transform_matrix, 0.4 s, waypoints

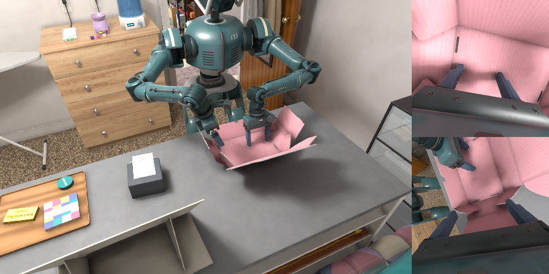R 516 -138 145, -15 37 -92, 99 -2 -17, 110. L 483 55 17, 25 2 -97, 8 -100 0, 75. Base. Camera 1260 -352 805, -73 17 -66, 25 97 -3
right matrix: 0.082 0.986 -0.147 0.516 0.927 -0.021 0.375 -0.138 0.366 -0.167 -0.915 0.145; gripper: 0.110
left matrix: 0.964 0.075 0.254 0.483 0.073 -0.997 0.019 0.055 0.255 0.001 -0.967 0.017; gripper: 0.075
base: 0.000 0.000 0.000

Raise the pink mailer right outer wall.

right matrix: -0.046 0.989 -0.142 0.523 0.934 0.093 0.345 -0.145 0.354 -0.116 -0.928 0.126
left matrix: 0.968 0.076 0.241 0.483 0.074 -0.997 0.016 0.056 0.241 0.002 -0.970 -0.001
